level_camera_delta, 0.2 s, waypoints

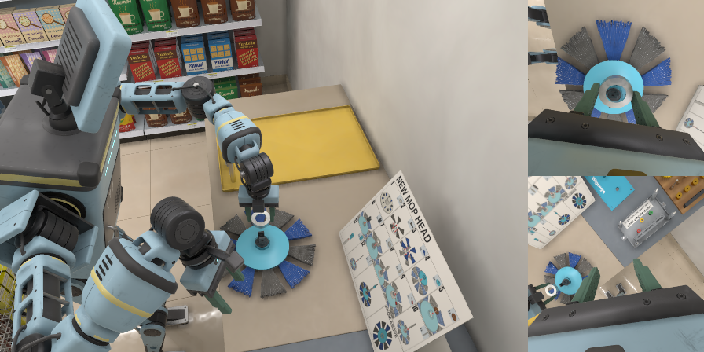R -101 717 372, 33 94 -11, -31 0 -95, 60. L -60 958 736, -1 100 1, 100 1 -5, 56. Base. Camera 1073, -4 73 69, 100 5 0

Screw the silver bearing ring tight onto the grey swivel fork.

L502506462500483500492 B500500500
